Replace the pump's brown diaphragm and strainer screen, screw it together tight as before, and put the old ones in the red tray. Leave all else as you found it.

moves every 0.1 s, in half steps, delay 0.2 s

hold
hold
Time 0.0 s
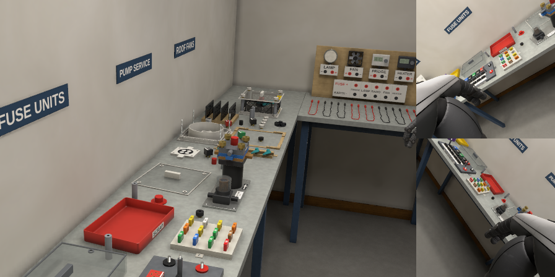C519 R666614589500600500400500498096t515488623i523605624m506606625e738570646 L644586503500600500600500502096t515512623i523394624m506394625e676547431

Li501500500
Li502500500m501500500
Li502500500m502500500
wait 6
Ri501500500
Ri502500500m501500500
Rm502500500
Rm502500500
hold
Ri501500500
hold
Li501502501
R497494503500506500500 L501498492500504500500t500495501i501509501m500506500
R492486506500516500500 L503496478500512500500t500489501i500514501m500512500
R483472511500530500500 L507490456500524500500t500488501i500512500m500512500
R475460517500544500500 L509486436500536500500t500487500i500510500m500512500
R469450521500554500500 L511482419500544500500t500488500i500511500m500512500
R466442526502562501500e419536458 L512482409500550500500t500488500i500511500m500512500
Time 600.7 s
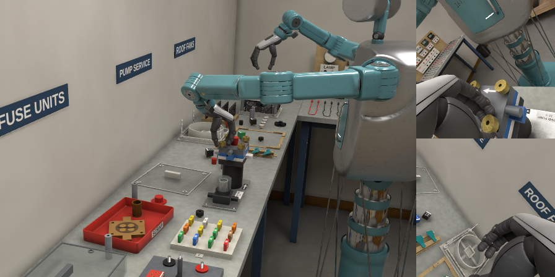C519 R561591759500600500400500500036t514521624i524572625m506573625e647572784 L516633631501600500419501442027t515474624i524431625m507433625e549574581

L506444483500496500500
L508438458500488500500t501505500i500495500m500497500
L516446423500478500500t501511500i499490500m500493500
L524456394500470500500t500515500i499485500m500489500
L529470379500468500500t500517500i500484500m500485500
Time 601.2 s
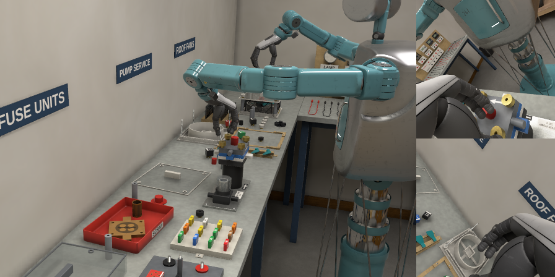C519 R561591759500600500400500500036t514521624i524572625m506573625e647572784 L517620626501600500422501437037t515478624i524427625m506425625e551569574

L529480377500466500500t500513500i500488500e567490385
L526488386498468499500
L523492402498474499500
L516496427500480500500
L510498453500486500500
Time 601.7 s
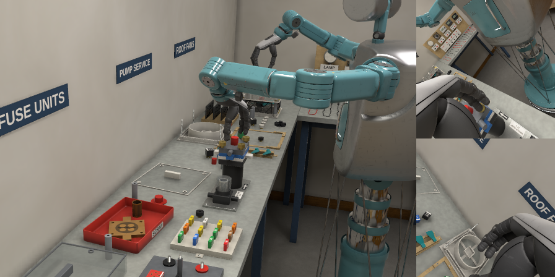C519 R561591759500600500400500500036t514521624i524572625m506573625e647572784 L525614596500600500443500418074t515498624i524409625m506409625e566566544

L503500478
hold
hold
hold
hold
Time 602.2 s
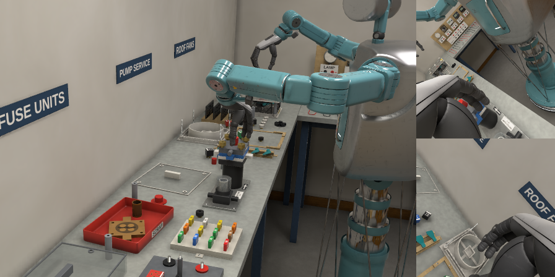C519 R561591759500600500400500500036t514521624i524572625m506573625e647572784 L526614587500600500450500413075t515498624i524408625m506409625e573567536

hold
hold
hold
hold
hold
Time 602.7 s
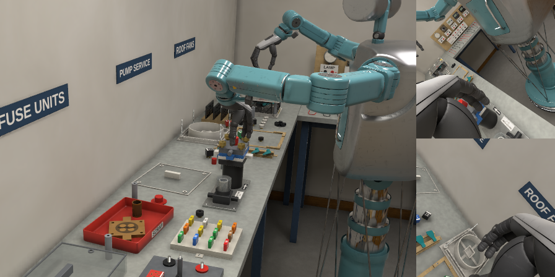C519 R561591759500600500400500500036t514521624i524572625m506573625e647572784 L526614587500600500450500413075t515498624i524408625m506409625e573567536

hold
hold
hold
hold
hold
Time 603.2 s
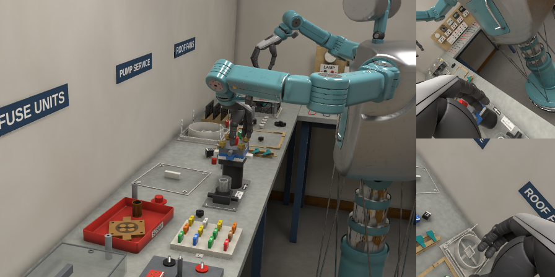C519 R561591759500600500400500500036t514521624i524572625m506573625e647572784 L526614587500600500450500413075t515498624i524408625m506409625e573567536

done
